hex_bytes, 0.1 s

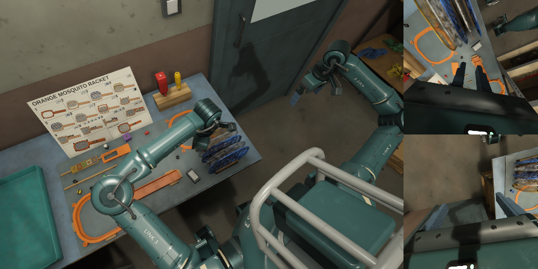R 418 664 511, 0 100 0, -87 0 -48, 110. L 17 699 319, -7 100 1, -20 -1 -98, 24. Base. Camera 989, 3 89 46, 100 -3 0

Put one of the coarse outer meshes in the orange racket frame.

8008008008008008000008C07AF84681E81C6CCC8D800800800
